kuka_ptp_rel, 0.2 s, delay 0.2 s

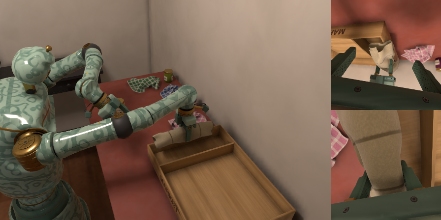R joints 115 10 -102 30 -116 116 -21, 702 -209 98, -1 -2 -100, 2 -100 2, 51. L joints 128 0 -89 108 100 -97 118, 463 -128 180, 60 -28 -75, 43 91 0, 110. Torso joints 197. Base. Camera 308 -1020 906, 28 75 -60, 93 -35 -1

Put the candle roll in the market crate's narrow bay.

R: PTP_REL {A1 -0.17, A2 1.24, A3 -0.23, A4 -0.19, A5 0.08, A6 -0.30, A7 -1.28}
R: GRIP(41.5)
L: PTP_REL {A1 0.47, A2 -2.88, A3 -0.40, A4 -3.67, A5 1.28, A6 -0.31, A7 0.83}
